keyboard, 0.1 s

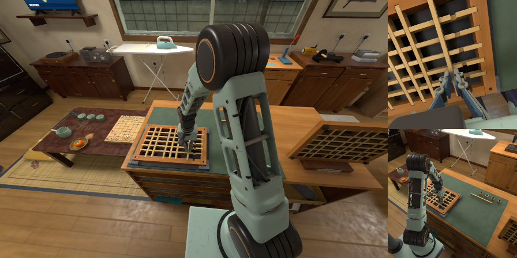R -32 640 425, 0 100 0, 100 1 -8, 9. Base. Head 5 48. Camera 695, 0 74 67, 100 0 0

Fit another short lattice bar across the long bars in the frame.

> f2 w1 x9
